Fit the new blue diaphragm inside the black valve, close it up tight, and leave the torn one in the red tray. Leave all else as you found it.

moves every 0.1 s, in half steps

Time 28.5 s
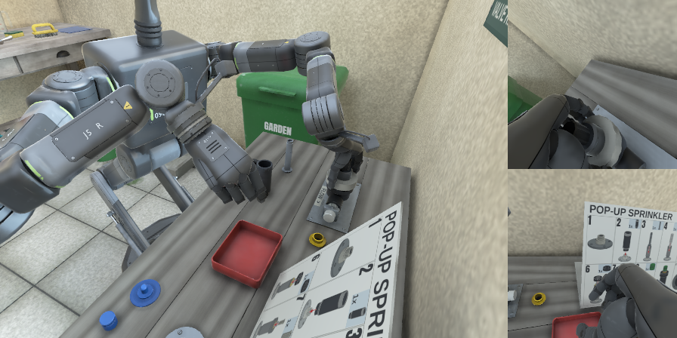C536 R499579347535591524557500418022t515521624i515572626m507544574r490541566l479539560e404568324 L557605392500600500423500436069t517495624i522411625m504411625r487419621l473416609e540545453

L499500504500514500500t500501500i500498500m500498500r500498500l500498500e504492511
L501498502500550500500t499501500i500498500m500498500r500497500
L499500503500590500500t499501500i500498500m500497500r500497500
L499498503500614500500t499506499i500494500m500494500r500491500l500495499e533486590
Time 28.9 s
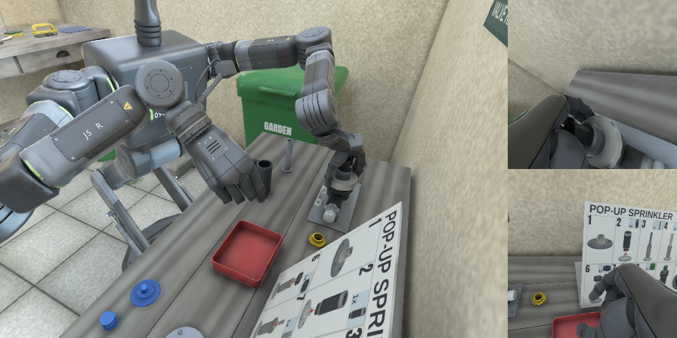C536 R499579347534591524557500418022t515521624i515572626m507544574r490541566l479539560e404568324 L557605392500600500407500462074t517498624i522408625m504408625r487416621l472414609e542543460

L499498503500620500500t499505500i499496500m500496500r500490500l500494499
L498498501500620500500t499502500i499499500m500499500r500493500e528498607
L498498501498618501500t499498500i499503500m500502500l500496499
L498496501498614501500
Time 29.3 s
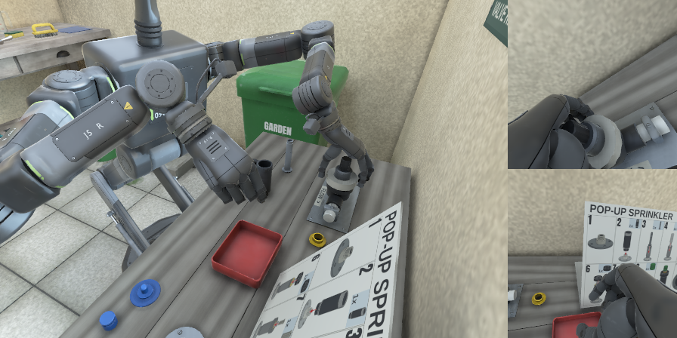C536 R499579347534591524557500418022t515521624i515572626m507544574r490541566l479539560e404569324 L557605392500600501405500532082t516502624i521405625m504405625r487407622l472408608e548543480

L499496503498610501500i500501500e511520580
L499498503498602501500
L500496500498592501500
L500496500498586501500
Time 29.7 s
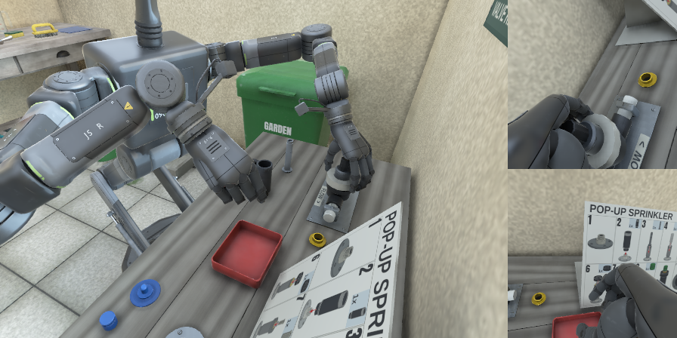C536 R499579347534591524557500418022t515521624i515572626m507544574r490541566l479539560e404569324 L557605393500600501457499590079t516500624i521406625m504406625r487406622l473407608e549547493

L500498500498582501500
L500498500498582501500
L500498500498584501500e506562479
L500498500500594500500e503584457
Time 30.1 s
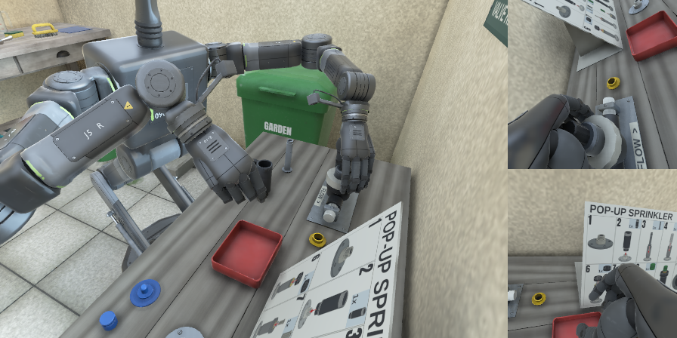C536 R499579347534591524557500418022t515521624i515572626m507544574r490541566l479539560e404569324 L557605392500600500512500599078t516500624i521406625m504406625r487406622l473407608e550555492

L499500503500604500500
L499500503499612498500
L498498501497612499500
L498498501500578500500
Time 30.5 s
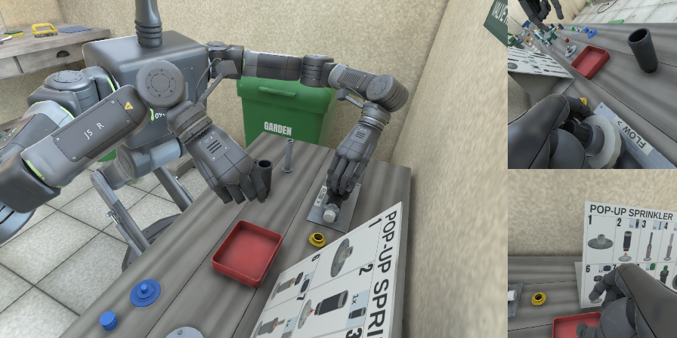C536 R499579347534591524557500418022t515521624i515572626m507544574r490541566l479539560e404569324 L557605393500600500575500566079t516500624i521406625m504406625r487406622l473407608e549564476

L498498501500536500500
hold
hold
hold
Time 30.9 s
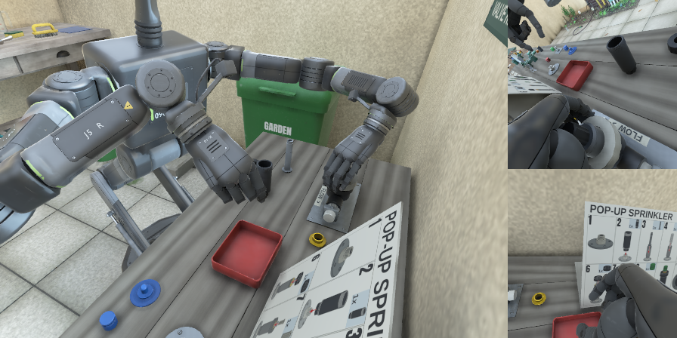C536 R499579347534591524557500418022t515521624i515572626m507544574r490541566l479539560e404569324 L557605393499600500585501553079t516500624i521406625m504406625r487406622l473407608e548564471

hold
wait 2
L500500500
hold
hold
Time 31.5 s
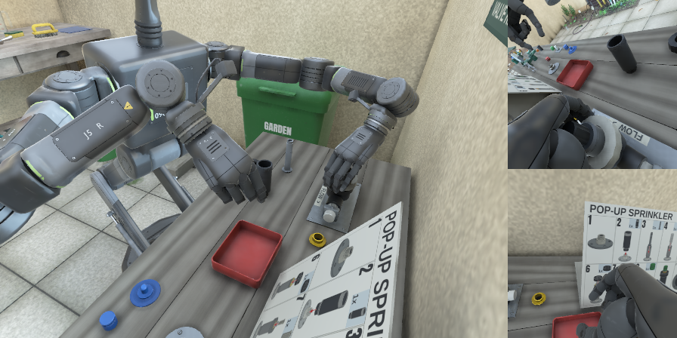C536 R499579347534591524557500418022t515521624i515572626m507544574r490541566l479539560e404569324 L557605392500600500585500553079t516500624i521406625m504406625r487406622l473407608e548564471

hold
L499498503500498500500t499496500i500502500m500502500r500502500l500503501
L499498503500494500500t499493500i500505500m500505500r500505500l500505501
L499498503500494500500t500493500i500505500m500505500r500505500l500506501
L498498501500494500500t500498500i500505500m500505500r500505500l499502500
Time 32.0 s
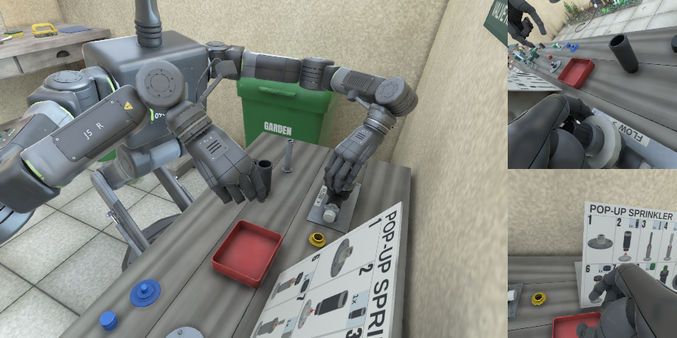C536 R499579347534591524557500418022t515521624i515572626m507544574r490541566l479539560e404569324 L557605392500600500583500556071t514496624i521410625m504410625r487411622l473416611e548565472

L498498501499494498500t501491501m500502500r500504500l499498499
L500498500499486498500t502473498i500512500m500506499
L501498502500452500500t503457493i499520500m500510499
L498498501500412500500t504455490i499524499m500512499
